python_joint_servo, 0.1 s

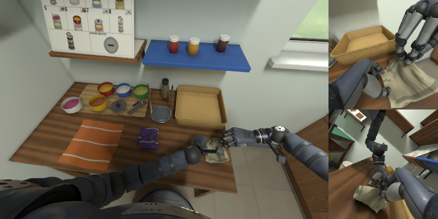R joints 28 59 -54 82 140 -70 -108, 409 -242 97, -4 53 -85, -6 85 53, 0, tips 15 36 125, 22 50 125, 4 52 126, -12 47 122, -27 49 110. L joints 15 -2 -63 86 -15 -57 81, 420 -178 16, 3 -47 -88, -100 -2 -2, 26, tips 15 -18 124, 15 -75 125, 6 -44 74, -10 -40 66, -22 -39 60. Torso joints 792. Base. Head 8 52. Camera 124 10 696, 61 9 -79, 14 -99 0
right.servo_j([0.487, 1.038, -0.937, 1.428, 2.436, -1.218, -1.884])
right.gripper.move(0.000)
right.move_thumb(0.015, 0.036, 0.125)
right.move_index(0.022, 0.050, 0.125)
right.move_middle(0.004, 0.052, 0.126)
right.move_ring(-0.012, 0.047, 0.122)
right.move_little(-0.027, 0.049, 0.110)
left.servo_j([0.264, -0.027, -1.094, 1.497, -0.266, -0.987, 1.417])
left.gripper.move(0.026)
left.move_thumb(0.015, -0.018, 0.124)
left.move_index(0.015, -0.075, 0.125)
left.move_middle(0.006, -0.044, 0.074)
left.move_ring(-0.010, -0.040, 0.066)
left.move_little(-0.022, -0.039, 0.060)
torso.move(0.792)
base.move(0.000, 0.000, 0.000)
head.move(0.140, 0.908)

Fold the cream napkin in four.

right.servo_j([0.480, 1.012, -0.925, 1.338, 2.452, -1.285, -1.937])
right.move_thumb(0.017, 0.056, 0.119)
right.move_index(0.020, 0.041, 0.122)
right.move_middle(0.004, 0.047, 0.123)
left.servo_j([0.263, -0.027, -1.095, 1.494, -0.270, -0.984, 1.418])
left.gripper.move(0.027)
left.move_thumb(0.013, -0.017, 0.124)
left.move_index(0.015, -0.076, 0.125)
left.move_ring(-0.010, -0.040, 0.067)
left.move_little(-0.021, -0.039, 0.060)
head.move(0.142, 0.908)
